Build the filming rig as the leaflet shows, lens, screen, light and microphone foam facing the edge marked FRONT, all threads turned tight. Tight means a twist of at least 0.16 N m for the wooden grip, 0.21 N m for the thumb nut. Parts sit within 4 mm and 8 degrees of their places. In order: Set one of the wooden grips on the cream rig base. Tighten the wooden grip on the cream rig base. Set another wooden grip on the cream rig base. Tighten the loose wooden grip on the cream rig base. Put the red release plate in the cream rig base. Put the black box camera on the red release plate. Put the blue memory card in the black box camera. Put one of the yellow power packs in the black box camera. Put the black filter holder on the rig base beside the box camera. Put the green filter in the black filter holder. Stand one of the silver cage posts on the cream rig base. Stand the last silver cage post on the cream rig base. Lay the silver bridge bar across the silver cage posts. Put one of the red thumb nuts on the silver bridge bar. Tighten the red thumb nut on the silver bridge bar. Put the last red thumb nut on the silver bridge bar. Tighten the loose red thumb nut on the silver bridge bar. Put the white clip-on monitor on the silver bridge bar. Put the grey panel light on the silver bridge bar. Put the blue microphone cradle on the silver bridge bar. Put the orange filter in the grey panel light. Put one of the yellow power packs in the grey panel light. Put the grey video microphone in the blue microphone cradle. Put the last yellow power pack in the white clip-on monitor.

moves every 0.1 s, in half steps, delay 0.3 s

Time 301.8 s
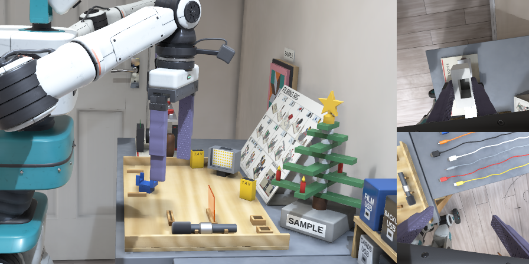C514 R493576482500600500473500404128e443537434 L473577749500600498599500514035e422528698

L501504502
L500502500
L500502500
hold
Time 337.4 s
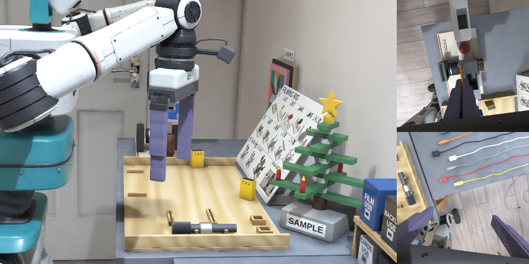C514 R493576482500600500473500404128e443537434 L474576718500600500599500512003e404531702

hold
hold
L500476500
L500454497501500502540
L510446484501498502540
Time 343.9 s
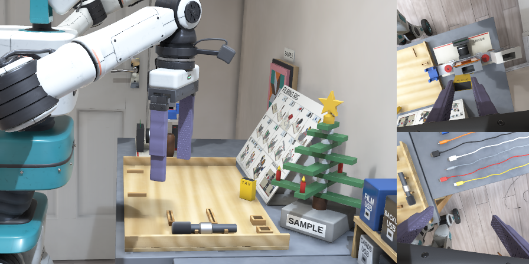C514 R493576482500600500473500404128e443537434 L481555716500600500494500600037e414518697

L500516500
L502506499
L500502500
L500500500
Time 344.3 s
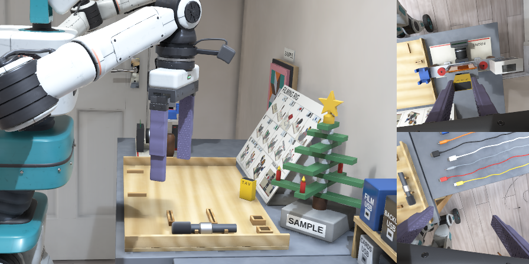C514 R493576482500600500473500404128e443537434 L480563719499600500487500599037e412522699

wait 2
L500502500
L500504500499500498500
L500506497
L500506497500502497500
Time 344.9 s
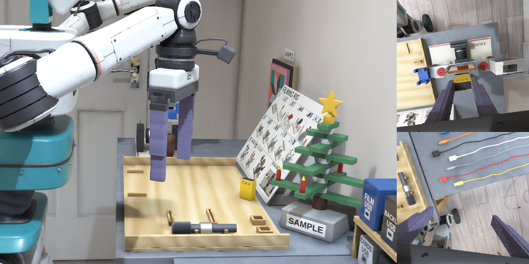C514 R493576482500600500473500404128e443537434 L480564719500600500487500599037e412522699

L502506499
L500508500
L500510500
L500510500
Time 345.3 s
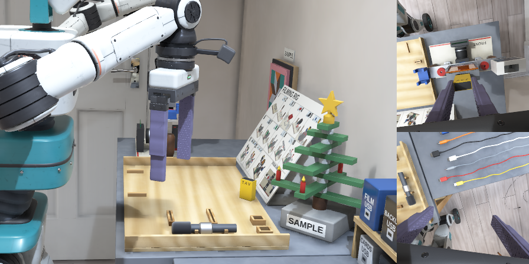C514 R493576482500600500473500404128e443537434 L480565718501600500488500599037e411523699

L500510500
L500510500
L500510500
L500510500
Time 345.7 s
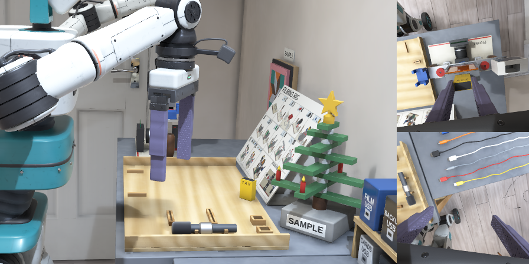C514 R493576482500600500473500404128e443537434 L480567718501600500488500599037e411524700

L500510500
L500510500
L500510500
L500510500
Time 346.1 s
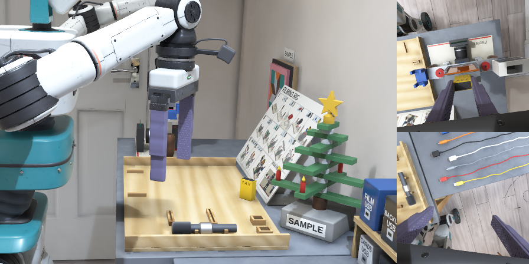C514 R493576482500600500473500404128e443537434 L480570718501600500488500599037e410526700

L500510500
L500510500
L500510500
L500510500
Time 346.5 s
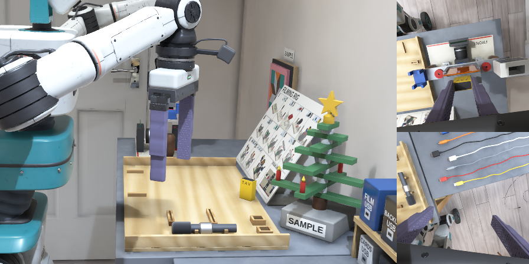C514 R493576482500600500473500404128e443537434 L480572718501600500488500599037e410527701

L500510500
L500510500
L500508500
hold
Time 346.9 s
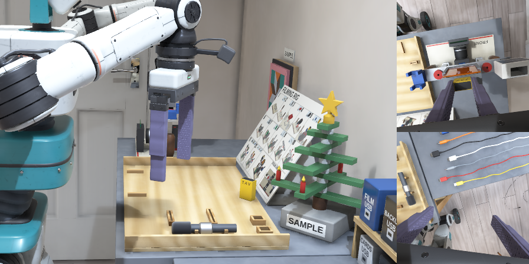C514 R493576482500600500473500404128e443537434 L480574718501600500488500599037e409527701

hold
L500500500
hold
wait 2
L500502500500500500515
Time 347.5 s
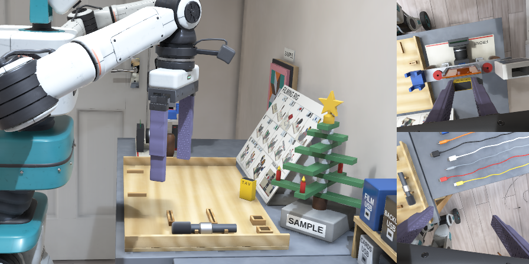C514 R493576482500600500473500404128e443537434 L480575718501600500488500599037e409528701

hold
L500504500
hold
hold
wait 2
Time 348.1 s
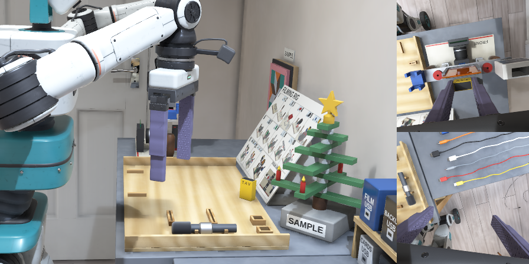C514 R493576482500600500473500404128e443537434 L480576718501600500488500599052e409528701

hold
L500476500
L501452494
L506446475
L509456450500498500500
L515474419
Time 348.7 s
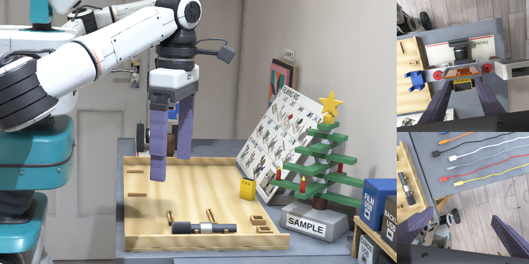C514 R493576482500600500473500404128e443537434 L480572718501600500488500599052e410526700

L520494393498498501500
L521514381498496501500e512486493
L521530381e517486492
L522540383498496501500e524488491
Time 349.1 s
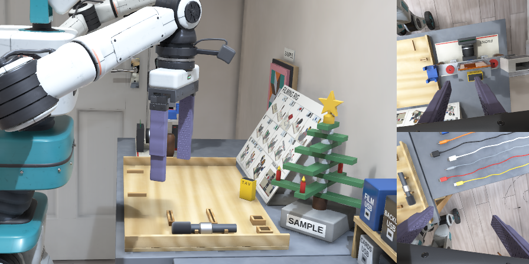C514 R493576482500600500473500404128e443537434 L483564705501600500487500599052e412523699

L521546384e530488489
L522548386497498500500e537488486
L521548384497496500500e545484480
L521548384
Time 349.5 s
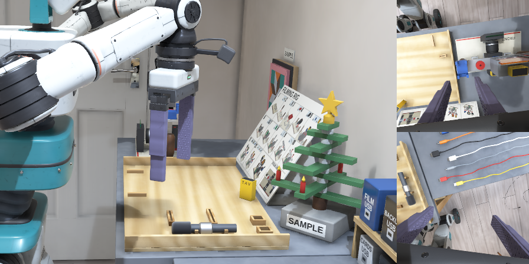C514 R493576482500600500473500404128e443537434 L487571679500600501484499599052e417520697

L522548386499498498500
L522548386499498498500
L521548384497496500500e570482453
L522548383497496500500
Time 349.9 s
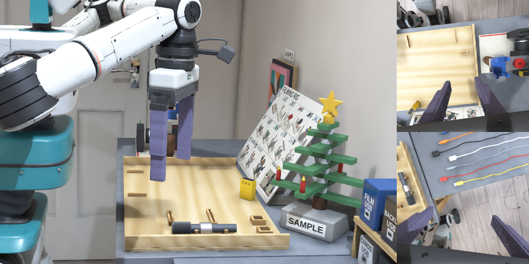C514 R493576482500600500473500404128e443537434 L492581654500600501482499598052e429516691

L522548386
L523548385497498500500
L523548385497496500500
L521550384e570506417
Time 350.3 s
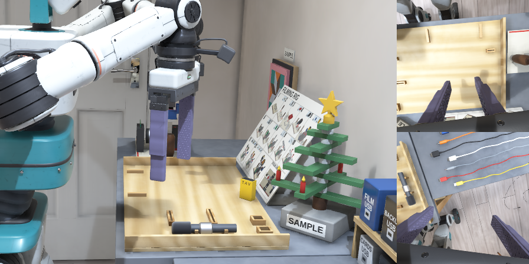C514 R493576482500600500473500404128e443537434 L496592629500600501480499598052e445513679

L522548383499496498500e565510411
L523548385e560518404
L523548385
L523546390499498498500
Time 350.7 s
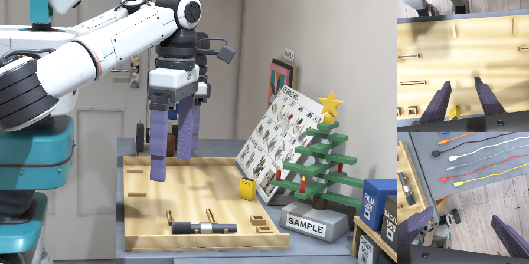C514 R493576482500600500473500404128e443537434 L500602604499600501478499597052e461515660

L520542400498496497500
L515534422
L512522447
L508512471
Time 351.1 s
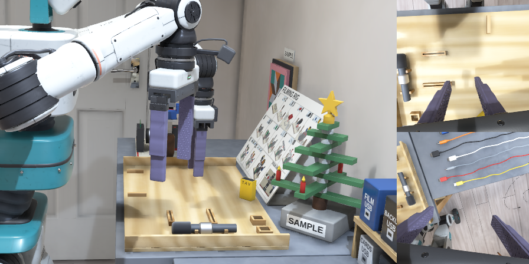C514 R493576482500600500473500404128e443537434 L505612580499600501476499597052e471521639

hold
hold
hold
hold
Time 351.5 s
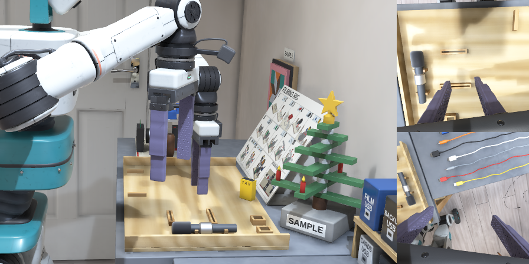C514 R493576482500600500473500404128e443537434 L507616570500600501475499597052e473524632

hold
L501500502
hold
L501500502
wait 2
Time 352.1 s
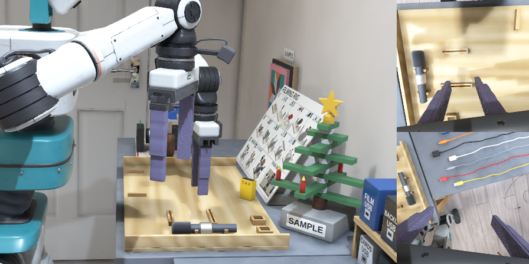C514 R493576482500600500473500404128e443537434 L507616570501600500475500597052e473524633

B499500501
B494500511
B486500529
R498498501 B478499544
R498498504 L497498502500498500500 B474499550
B476499545
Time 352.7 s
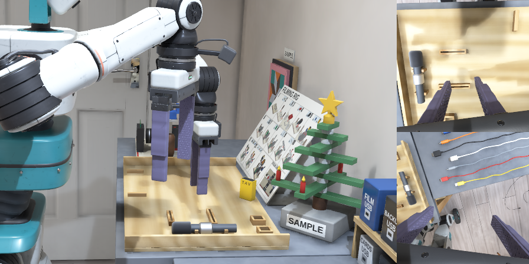C514 R494576485500600500477500403128e445537436 L504616574500600500471500596052e467524635

B484499530
B497500512
R503502498 L505502496 B513500503
L504502499 B529500503
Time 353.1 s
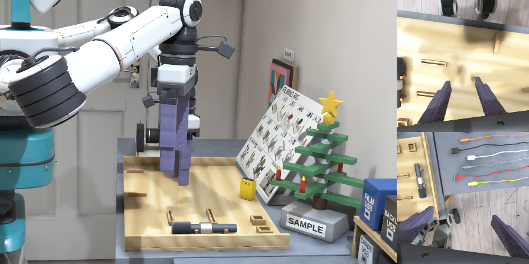C514 R493575497500600500489500401128e452537441 L492616586501600500458500591052e448524642

B539500505
L504502502498502501500 B538500506
R500500500 B526500505
L496498498500500500500 B510500500
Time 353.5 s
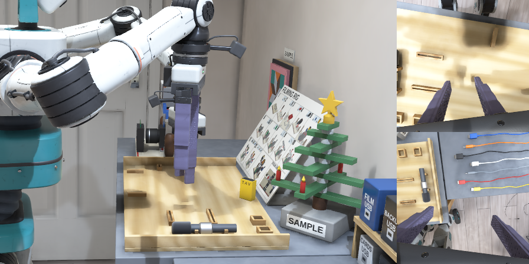C514 R504576501500600500491500400128e463537445 L502616590500600500457500590052e457524646

B500500488
B497500471
R500500497 B498500455
B500500443
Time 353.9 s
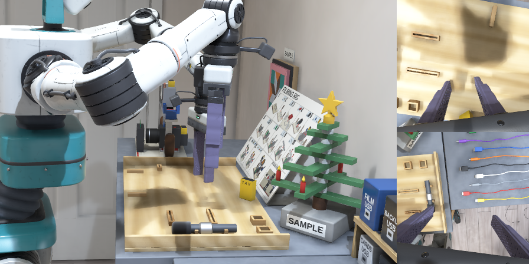C514 R510576503500600500490500400128e469537447 L509616592500600500458500591052e464524648

R499500498 L500500497 B501500437
R499500498 B500500436
B500500442
B500500454
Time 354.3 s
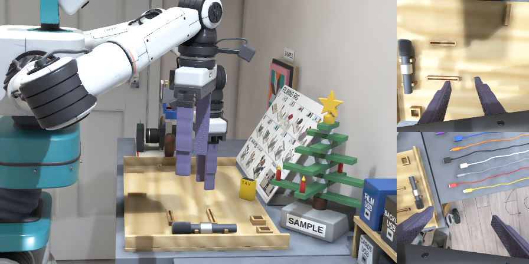C514 R498576486500600500474500403128e448537437 L511616574500600500473500596052e476524636

B500500469
B500500486
R502500503 L501500504
hold
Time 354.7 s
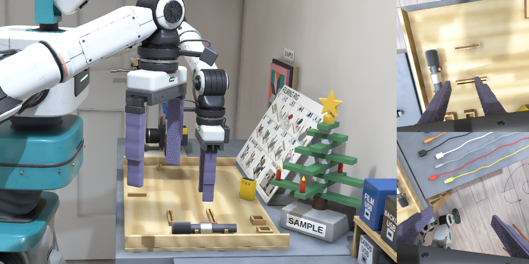C514 R486576473500600500461500408128e431537432 L511616558500600500487500599052e484524626

hold
hold
hold
hold
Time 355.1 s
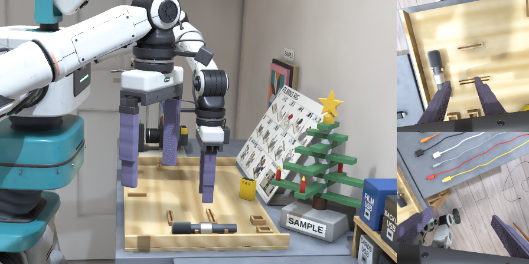C514 R485576472500600500460500408128e429537432 L511616558500600500488500599052e485524624

L502504483
L501508463
L501512446500498500500
L503512439
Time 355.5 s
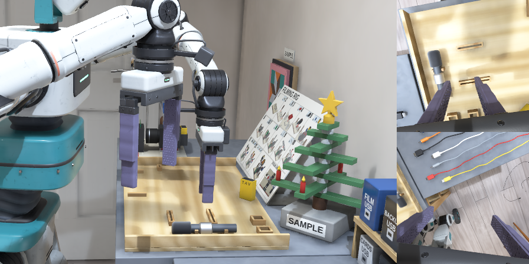C514 R485576472500600500460500408128e428537432 L511617556500600500488500599052e485525623

L502512445
L501510459
L501508479
L501508494
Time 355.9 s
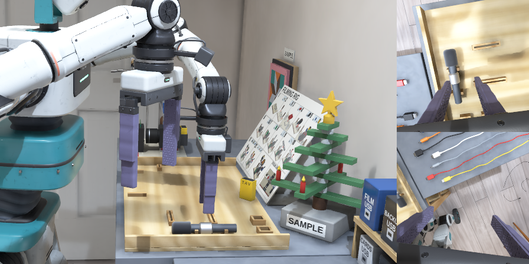C514 R485576472500600500460500408128e428537432 L511619544500600500487500599052e485529611

L503506500499498498500
L500504500
hold
hold
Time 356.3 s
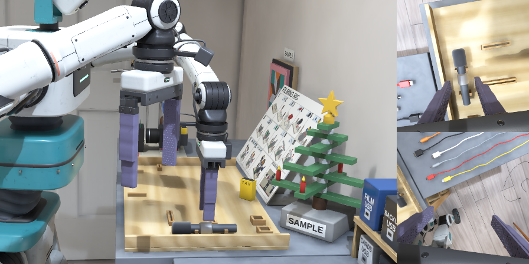C514 R485576472500600500460500408128e428537432 L511621542500600500486500599052e485531608

hold
L500514500
L500528500
L500534500
L500534500
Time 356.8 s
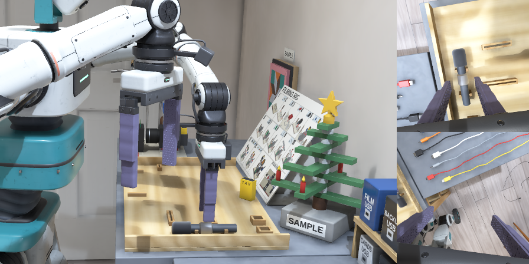C514 R485576472500600500460500408128e428537432 L511621542500600500486500599052e485531609

L500528500
L500520500
hold
hold
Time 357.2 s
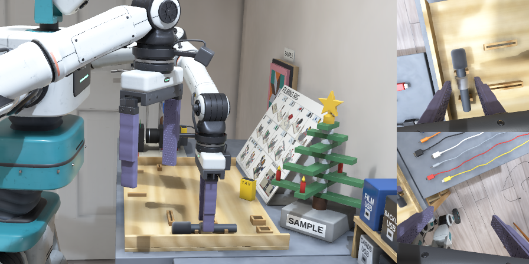C514 R485576472500600500460500408128e428537432 L511629542500600500486500599052e485536607

L500500500503500500460
hold
L500502500500500500500
hold
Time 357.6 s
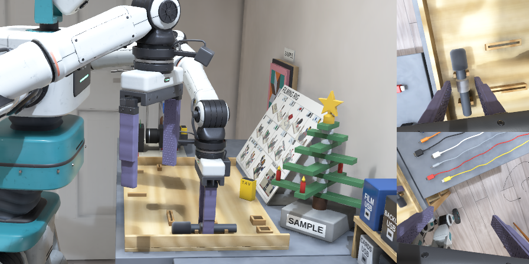C514 R485576472500600500460500408128e428537432 L511630542500600500486500599052e485536607

hold
hold
hold
hold
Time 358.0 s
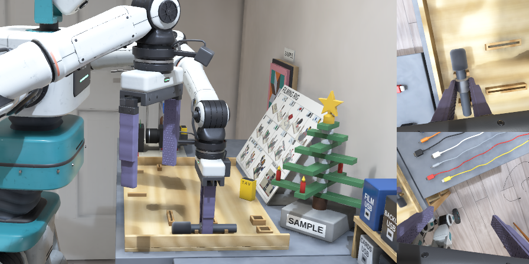C514 R485576472500600500460500408128e428537432 L511630541500600500486500599026e485536607

hold
hold
L498502501
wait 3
L498478501
L499452506
L495436527
L489436554
L486442585
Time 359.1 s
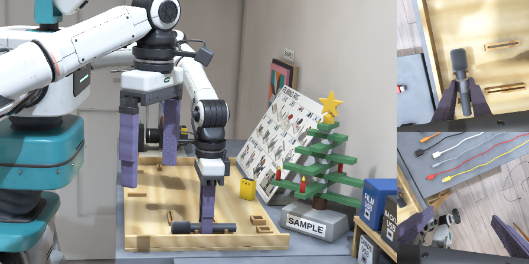C514 R485576472500600500460500408128e428537432 L511627542500600500486500599026e485533608

L481452605
L478460614
L478462617
L479464619e466464608
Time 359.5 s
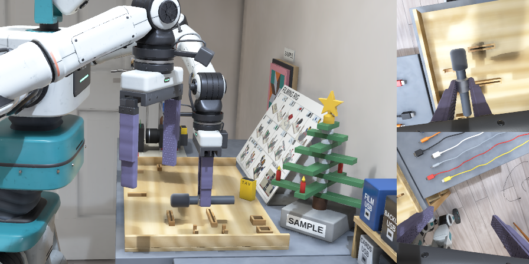C514 R485576472500600500460500408128e428537432 L509614556501600500486500599026e485521627

L479464619
L476464618
L476466618
L476466618
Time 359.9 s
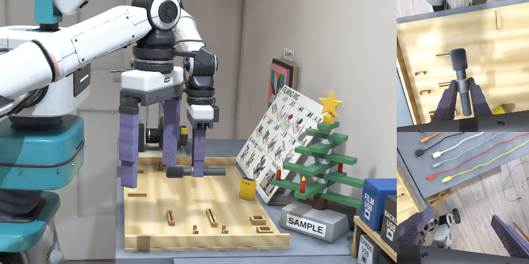C514 R485576472500600500460500408128e428537432 L504606581501600500486500599026e477514652

L476464618
L476464618e419508592
L476464618501502502500e413514584
L476464618e413526577
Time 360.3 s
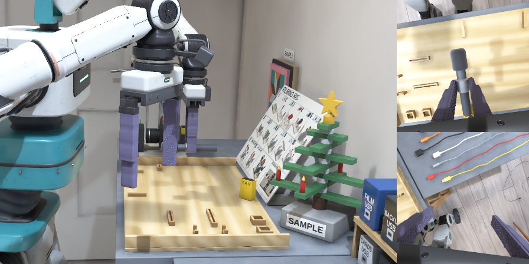C514 R485576472500600500460500408128e428537432 L499598607501600500486501599026e463513675

L477466620e414536568
L476466618e416542559
L476464618e419546549
L476464618
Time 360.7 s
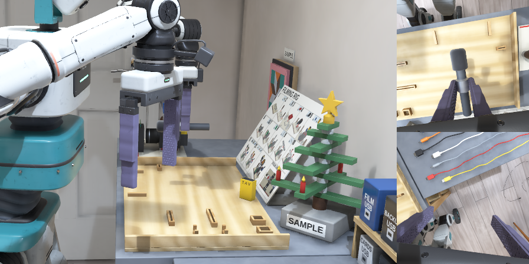C514 R485576472500600500460500408128e428537432 L494590633501600499487501599026e443519693

L476466618
L476466618
L477466615
L478478599
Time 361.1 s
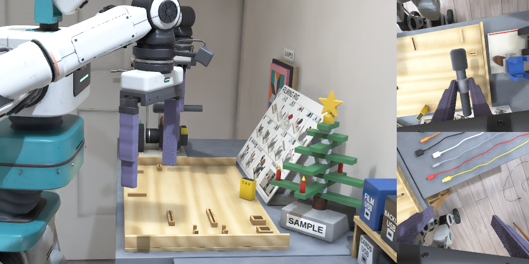C514 R485576472500600500460500408128e428537432 L488582658501600499487501599026e426531702

L483494575
L490518546
L498536520
L499530506
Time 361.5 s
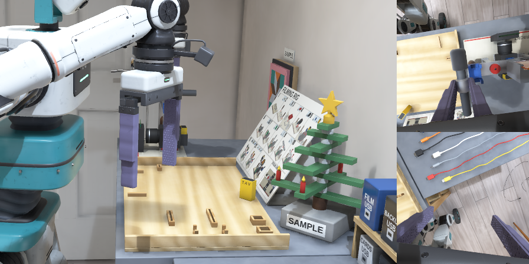C514 R485576472500600500460500408128e428537432 L484577680501600499487501599026e418540705

L500516503
L500506500
L500504500
hold
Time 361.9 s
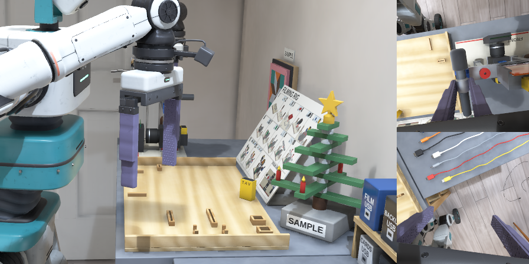C514 R485576472500600500460500408128e428537432 L483582685500600500487500599026e416543705

hold
hold
hold
hold
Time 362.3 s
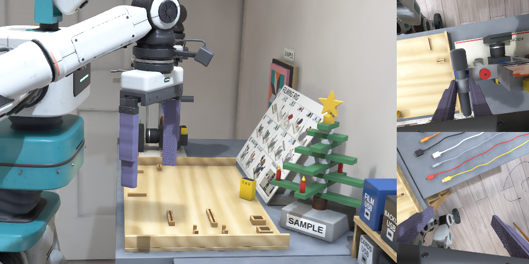C514 R485576472500600500460500408128e428537432 L483583685500600500487500599026e415543705

L499498498
hold
L500498500
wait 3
L500502500
L500504500
L499506498498498501500
L499506498
L500508500
L500508500
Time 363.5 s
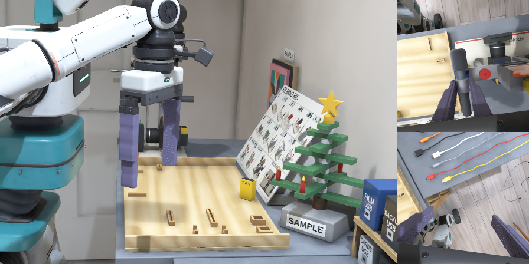C514 R485576472500600500460500408128e428537432 L483584685500600500487500599026e415543705

L500508500
L500510500
L498510501
L498510501
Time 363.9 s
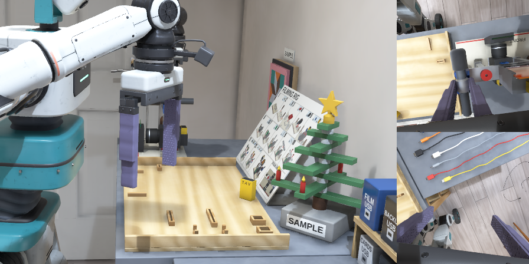C514 R485576472500600500460500408128e428537432 L483586685500600499486501599026e415544705

L500510500
L500508500
L500508500
L500508500
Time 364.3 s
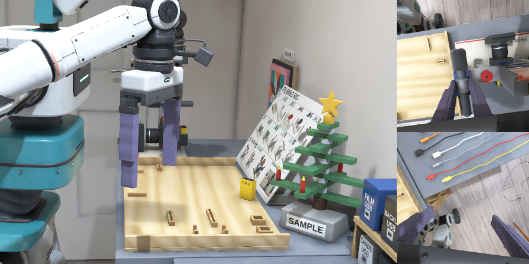C514 R485576472500600500460500408128e428537432 L483588685500600499486501599026e414545705

hold
hold
L500500500
hold
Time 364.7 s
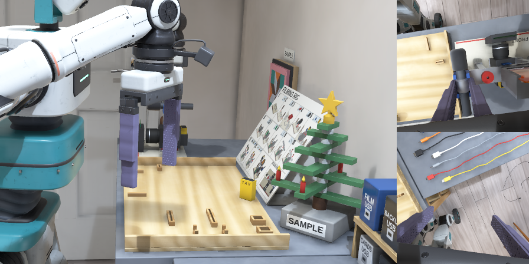C514 R485576472500600500460500408128e428537432 L483589685500600500486500599026e414545705

hold
hold
L500500500500500500516
L500502500
L500504500501500502500
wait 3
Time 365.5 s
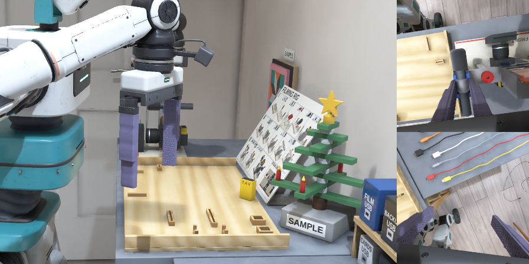C514 R485576472500600500460500408128e428537432 L482590685500600500486500599038e414545705

hold
hold
L500476500
L500454497
L505442491500502500500
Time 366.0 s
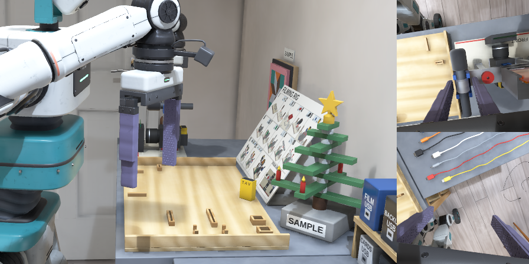C514 R485576472500600500460500408128e428537432 L483590685499600500486500599042e414545705

L514444482500506500500
L532460457500514500500
L549480433500520500500
L560504417500524500500
